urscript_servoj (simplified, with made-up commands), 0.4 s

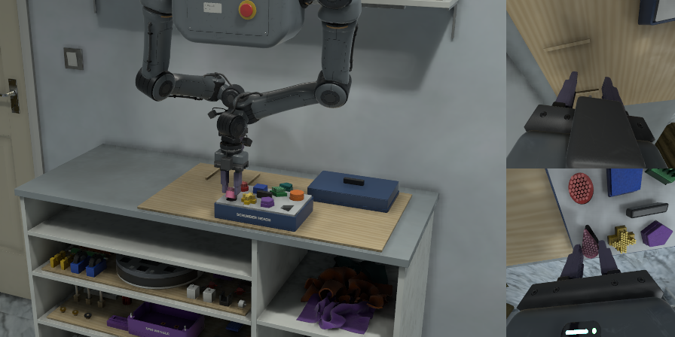R joints 26 -2 -96 76 -62 -59 -25, 139 92 96, 0 0 -100, 0 -100 0, 31. L joints 7 16 -19 79 -64 -71 -31, 391 196 115, 0 0 -100, -93 36 0, 48. Torso joints 750. Base. Camera -1766 -760 928, 87 36 -34, 38 -92 1
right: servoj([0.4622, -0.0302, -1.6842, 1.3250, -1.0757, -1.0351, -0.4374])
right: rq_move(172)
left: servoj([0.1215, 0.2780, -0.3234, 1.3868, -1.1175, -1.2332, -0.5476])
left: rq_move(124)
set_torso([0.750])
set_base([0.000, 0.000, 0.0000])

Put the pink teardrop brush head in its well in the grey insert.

right: servoj([0.3909, 0.0063, -1.6516, 1.3800, -0.9638, -1.1975, -0.5459])
right: rq_move(255)
left: servoj([0.1208, 0.2776, -0.3219, 1.3884, -1.1201, -1.2348, -0.5462])
